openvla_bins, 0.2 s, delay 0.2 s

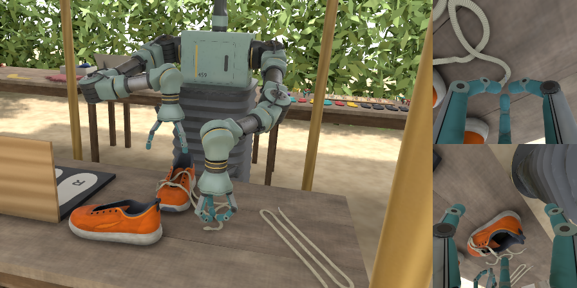R -158 3 1250, 0 97 25, 99 -4 16, 142, tips 0 -82 146, 71 41 146, -71 41 146. L -7 209 976, -4 95 31, 96 12 -24, 15, tips 0 15 133, 14 -8 132, -13 -8 133. Base. Camera 535, 5 -95 -32

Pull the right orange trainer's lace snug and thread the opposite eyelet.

128 128 128 128 128 128 255 128 128 128 128 128 128 128 128 128 128 132 129 129 128 127 28 128 128 128 128 128 128 128 128 128 128 128 128
